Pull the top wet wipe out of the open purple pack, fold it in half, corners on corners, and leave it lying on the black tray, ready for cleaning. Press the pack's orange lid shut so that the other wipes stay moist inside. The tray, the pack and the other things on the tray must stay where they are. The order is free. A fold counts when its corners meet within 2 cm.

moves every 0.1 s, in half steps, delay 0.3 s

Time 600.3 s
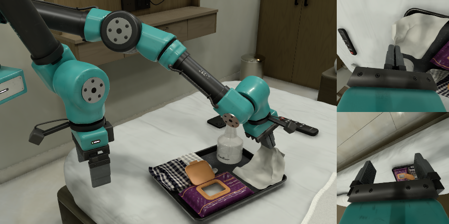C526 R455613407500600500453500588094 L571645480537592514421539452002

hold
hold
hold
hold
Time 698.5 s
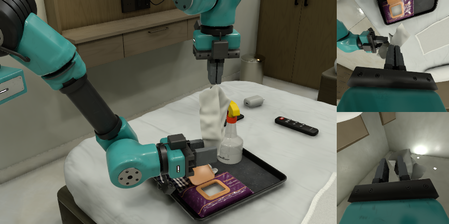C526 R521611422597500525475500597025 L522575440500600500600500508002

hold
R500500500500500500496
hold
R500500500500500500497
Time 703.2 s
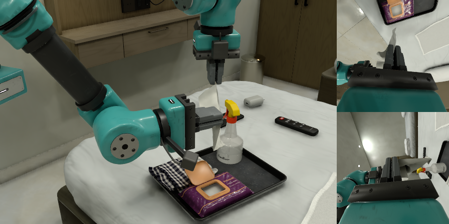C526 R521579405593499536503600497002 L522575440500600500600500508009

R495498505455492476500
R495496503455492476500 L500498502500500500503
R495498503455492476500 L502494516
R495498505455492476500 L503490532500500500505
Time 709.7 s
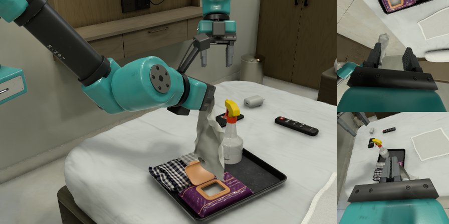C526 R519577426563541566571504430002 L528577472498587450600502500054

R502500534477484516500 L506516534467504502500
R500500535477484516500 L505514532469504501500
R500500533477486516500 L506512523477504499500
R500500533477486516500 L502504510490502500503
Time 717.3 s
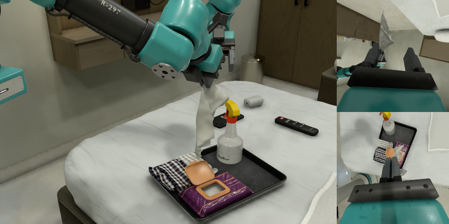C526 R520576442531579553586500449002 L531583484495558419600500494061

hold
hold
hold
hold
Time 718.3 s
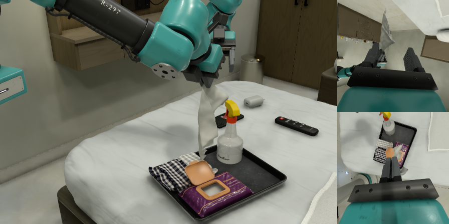C526 R520576442531579553586500449002 L531582481491558419599500489061

L494492440504526499500
L494492440504526499500
L492494440502526500500
L491500443502522500500
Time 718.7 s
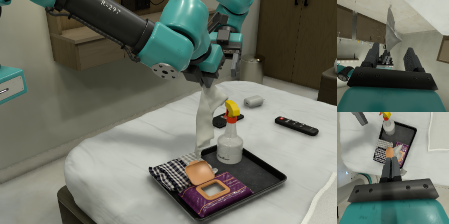C526 R520576443531579553586500449002 L529580468475560424595500469061

L488508449502516500500
L486516456500510500500
L483522463500506500500
L482524469
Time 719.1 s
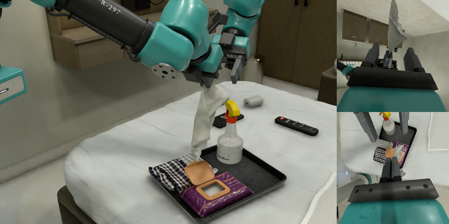C526 R520576442531579553586500449002 L527580455462562431588500452061

L481524472
L483524473
L486520475
L490512486
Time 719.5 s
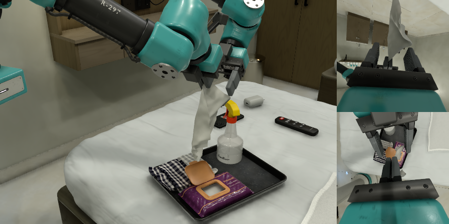C526 R520576442531579553586500449002 L524585447460562433586500449061

hold
hold
L500500500500500500460
L500500500500500500460
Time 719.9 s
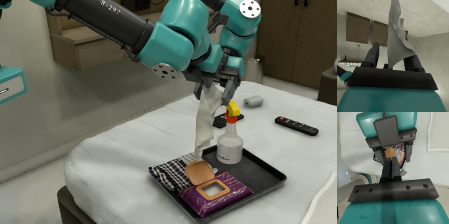C526 R520576442531579553586500449002 L521588443460562433586500449061

L500500500500500500460
L500500500500500500460
L500500500500500500464
hold
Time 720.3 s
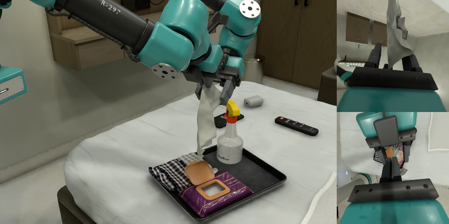C526 R520576442531579553586500449002 L521588443460562433586500449048

hold
hold
hold
hold
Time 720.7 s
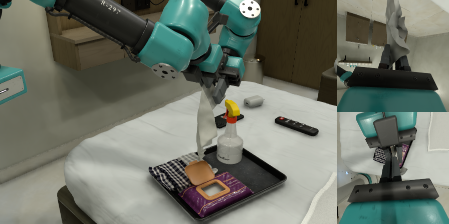C526 R520576442531579553586500449002 L521588443460562433586500449012

hold
hold
hold
hold
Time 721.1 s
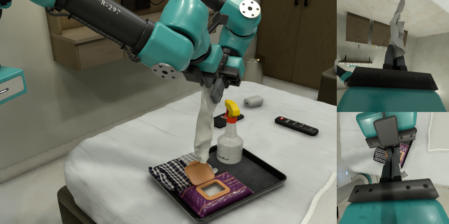C526 R520576442531579553586500449002 L521588443460562433586500449005

hold
hold
hold
hold
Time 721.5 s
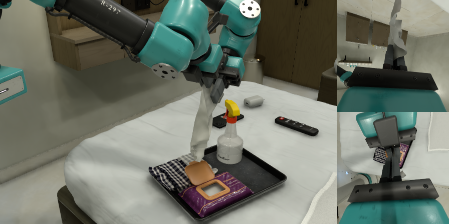C526 R520576442531579553586500449002 L521588443460562433586500449005

hold
hold
hold
hold
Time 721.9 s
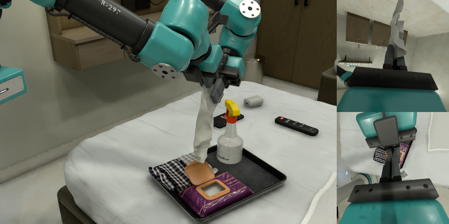C526 R520576442531579553586500449002 L521588443460562433586500449005

hold
hold
hold
hold
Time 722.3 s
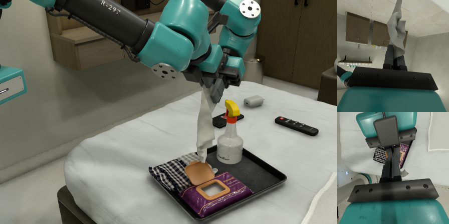C526 R520576442531579553586500449002 L521588443460562433586500449005

hold
hold
hold
hold
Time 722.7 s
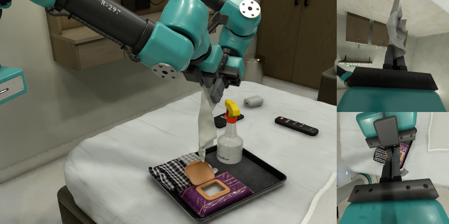C526 R520576442531579553586500449002 L521588443460562433586500449005

L503506505
L506514509
L507516511
L507516511
L507516511
L506516509
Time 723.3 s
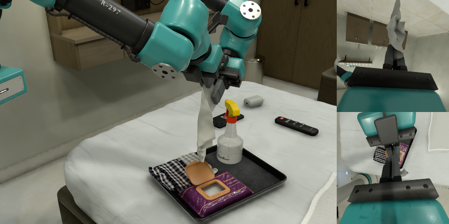C526 R520576442531579553586500449002 L522589444460562433586500449005

L507516511
L507516513
L505516511
L504516509
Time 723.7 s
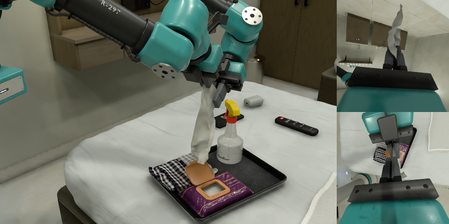C526 R520576442531579553586500449002 L523593446460562433586500449005

hold
L502502501
hold
hold
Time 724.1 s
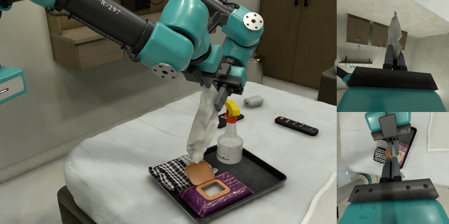C526 R520576442531579553586500449002 L524596449460562433586500449005

hold
hold
hold
hold
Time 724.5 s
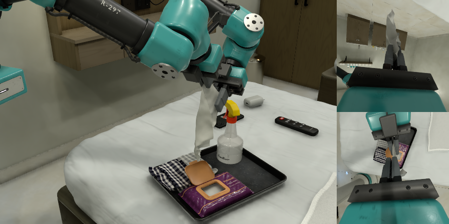C526 R520576442531579553586500449002 L525597449460562433586500449005

L505504511503500497500
L511508520509500494500
L514510523511500493500
L513510522511500493500
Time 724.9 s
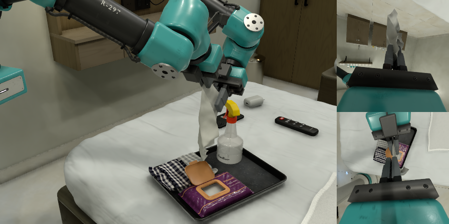C526 R520576442531579553586500449002 L525597449460562433586500449005

L508506515
hold
hold
L500500498500500500495
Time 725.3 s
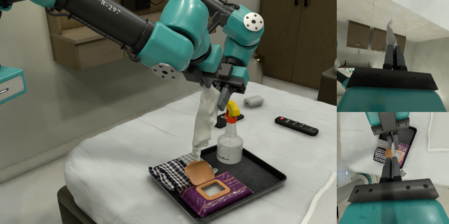C526 R520576442531579553586500449002 L527599454463568437586500449005

hold
L500500500
hold
hold
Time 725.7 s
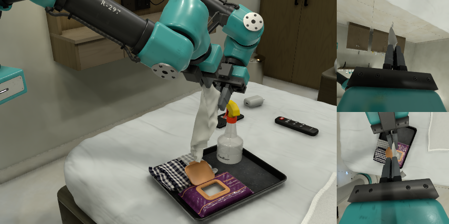C526 R520576442531579553586500449002 L527599454463569438586500449004

hold
hold
hold
hold
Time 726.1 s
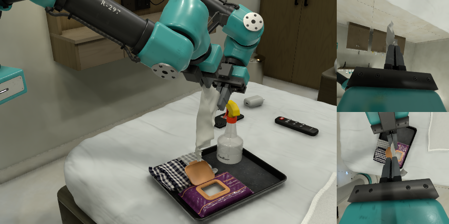C526 R520576442531579553586500449002 L527599454463569438586500449002

hold
hold
L500500500500500500512
hold
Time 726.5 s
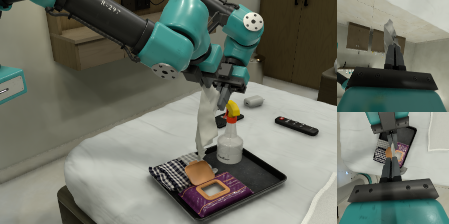C526 R520576442531579553586500449002 L527599454463569438586500449002

hold
hold
L497498495502500500500
L492490485504500499500
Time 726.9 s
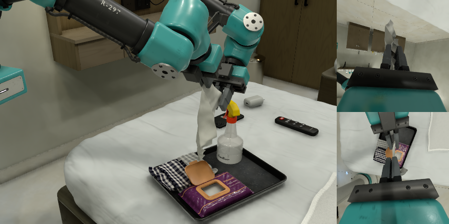C526 R520576442531579553586500449002 L527599454463569438586500449014

L489482480504500499500
L489480480504500499500
L489476480504500499500
L490472482
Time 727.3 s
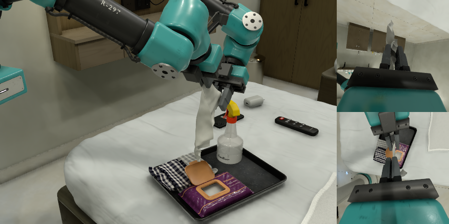C526 R520576442531579553586500449002 L527598453463570439586500449014

L490472482501500498500
L490474482
L493480487
L497492495
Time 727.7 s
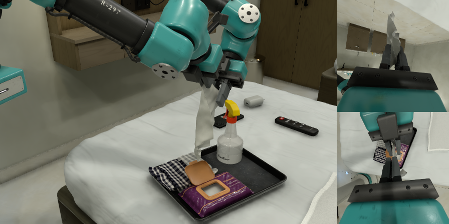C526 R520576442531579553586500449002 L524593448464572440586501449014

hold
hold
hold
hold
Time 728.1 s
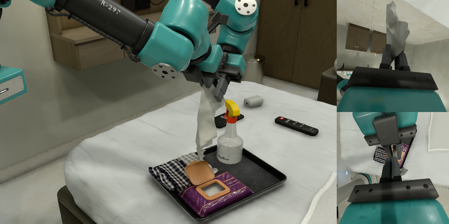C526 R520576442531579553586500449002 L523589446465572441586500449014

hold
hold
L500500500500500500486
hold
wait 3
